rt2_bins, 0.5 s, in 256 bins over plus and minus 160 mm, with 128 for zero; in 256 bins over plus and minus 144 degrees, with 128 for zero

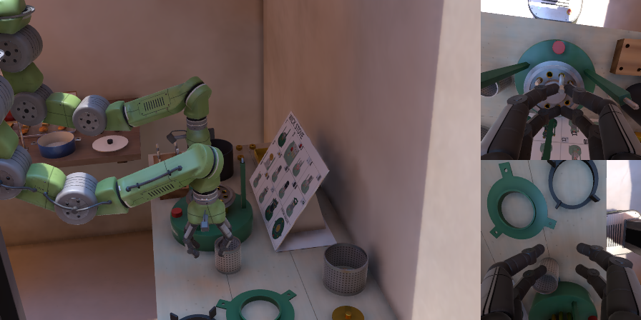R 542 -223 158, 0 0 -100, -99 13 0, 46, tips 18 -31 147, 18 31 147, -18 31 146, -18 -31 146. L 554 102 201, 0 0 -100, -9 100 0, 5, tips 18 11 146, 18 -10 146, -18 -6 144, -18 6 144. Base. Camera 458 -1354 1034, 13 87 -48, 99 -16 -2

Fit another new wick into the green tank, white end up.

0 128 128 128 128 128 128 162 128 128 128 128 128 128 128 128 128 128 128 128 128 128 98 128 128 128 255 128 128 128 128 128 128 128 128 128 128 128 128 128 128 128
